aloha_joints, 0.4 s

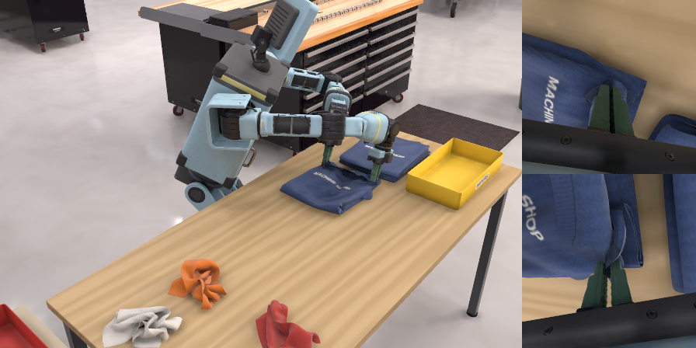R joints 117 0 -114 55 -76 90 -96, 562 -67 42, -17 -27 -95, 49 81 -31, 7. L joints 96 32 -86 118 84 -78 52, 363 46 45, -16 -26 -95, 50 81 -31, 2. Torso joints 420. Base. Camera 491 -1920 1138, -17 84 -51, 98 19 -2
[1.680, 0.561, -1.495, 2.062, 1.467, -1.361, 0.915, 0.02, 2.037, 0.003, -1.991, 0.959, -1.330, 1.564, -1.683, 0.06, 0.420, 0.000, 0.000, 0.000]

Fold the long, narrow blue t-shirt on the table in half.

[1.680, 0.561, -1.495, 2.063, 1.467, -1.362, 0.915, 0.29, 2.037, 0.003, -1.991, 0.957, -1.330, 1.564, -1.686, 0.31, 0.420, 0.000, 0.000, 0.000]
